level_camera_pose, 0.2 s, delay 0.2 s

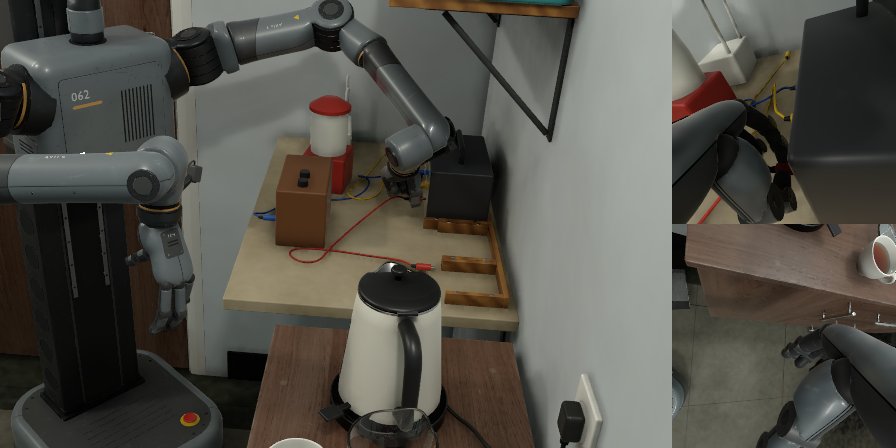R -254 693 1038, -51 82 27, 60 56 -57, 96, tips 17 -13 122, 29 106 124, 6 107 124, -18 107 121. L 199 762 1525, 30 94 13, 37 1 -93, 0, tips 16 -34 107, 25 -55 109, 6 -45 63, -14 -43 56. Base. Camera 798, 2 48 88, 100 -5 0
R436673509449582527560556443096t500500500i500500500m500500500r500500500 L550690631530594513537501407000t500500500i500500500m500500500r500500500 B500500500

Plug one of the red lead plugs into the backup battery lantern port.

R437673509 L551690631530594513537501407000t505486493i499514491r500501501
